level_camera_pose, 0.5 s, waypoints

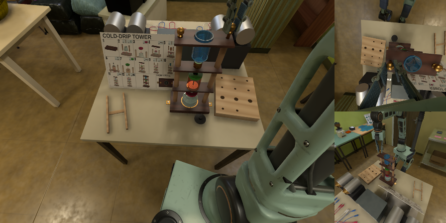R 200 254 462, 2 100 0, -96 2 -29, 22. Base. Camera 695, 0 86 51, 100 0 0
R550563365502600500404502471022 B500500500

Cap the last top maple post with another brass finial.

R550565365502600500404502471000
